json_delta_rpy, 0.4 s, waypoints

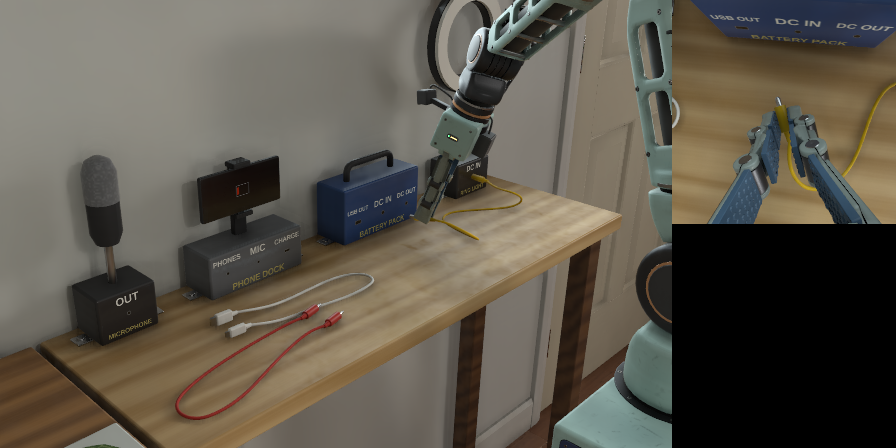R 520 -117 74, 33 11 -94, 34 -94 1, 11. Base. Camera -254 838 575, 66 -64 -40, -70 -72 -1

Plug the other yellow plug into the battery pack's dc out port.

{"arm": {"position": {"x": 27.6, "y": -47.5, "z": -15.2}, "rotation": {"roll": 0.8, "pitch": 0.4, "yaw": -19.3}, "grip": 0.00}, "base": {"forward": -0.1, "left": 0.0, "turn_left": 0.0}}
